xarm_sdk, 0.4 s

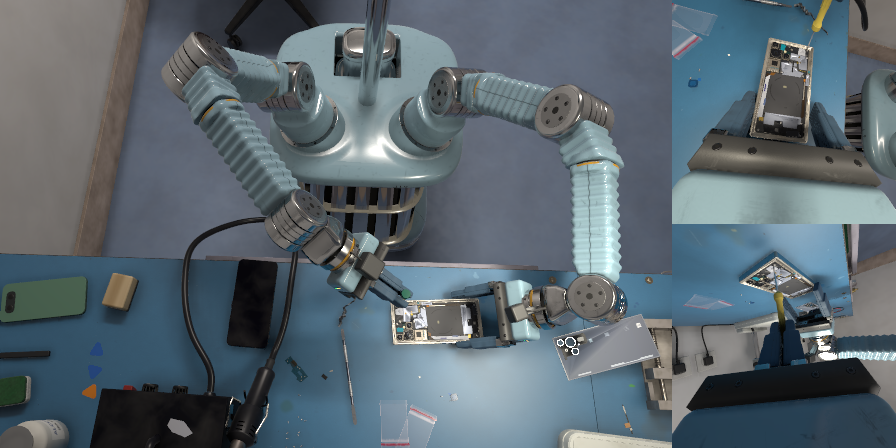R 580 35 99, 38 76 -53, -89 45 0, 8. L 601 157 23, 4 -74 -67, -100 -6 0, 77. Camera 754 -78 930, -34 0 -94, -3 100 1
right.set_servo_cartesian([579.6, 35.0, 99.2, 179.9, 58.3, -116.7])
right.set_gripper_position(70)
left.set_servo_cartesian([601.1, 156.5, 23.2, 179.9, -48.2, -86.6])
left.set_gripper_position(699)

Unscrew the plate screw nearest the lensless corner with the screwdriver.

right.set_servo_cartesian([582.0, 33.7, 99.0, 179.8, 58.1, -101.5])
right.set_gripper_position(2)
left.set_servo_cartesian([601.2, 156.2, 23.2, 179.9, -48.2, -86.6])
left.set_gripper_position(610)
